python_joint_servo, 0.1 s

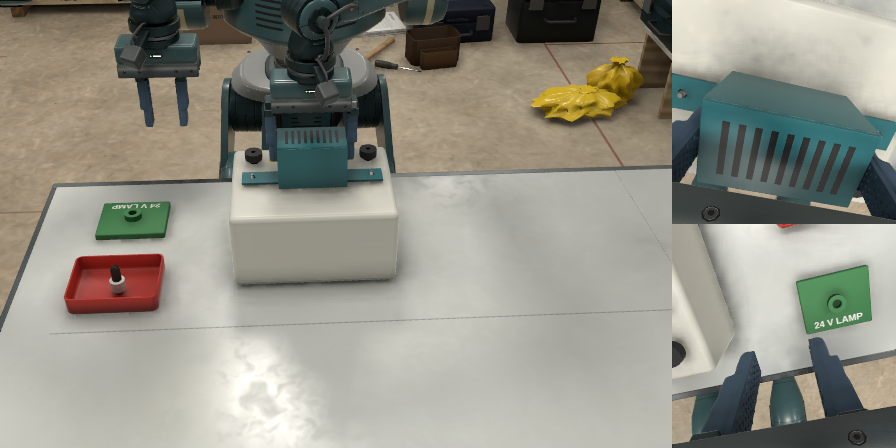R joints 111 51 -92 110 -73 99 -120, 413 -216 208, 0 -1 -100, -1 -100 1, 38. L joints 117 9 -108 82 118 -81 66, 467 -5 175, 0 0 -100, -1 -100 0, 100. Torso joints 254. Base. Camera 1488 -36 790, -81 5 -59, 6 100 0
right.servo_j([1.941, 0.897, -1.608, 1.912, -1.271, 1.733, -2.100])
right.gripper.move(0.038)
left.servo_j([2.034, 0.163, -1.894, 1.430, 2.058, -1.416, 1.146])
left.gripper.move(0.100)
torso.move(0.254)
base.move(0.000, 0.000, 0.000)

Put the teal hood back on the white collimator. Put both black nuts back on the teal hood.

left.servo_j([2.025, 0.164, -1.897, 1.436, 2.050, -1.406, 1.151])
left.gripper.move(0.094)
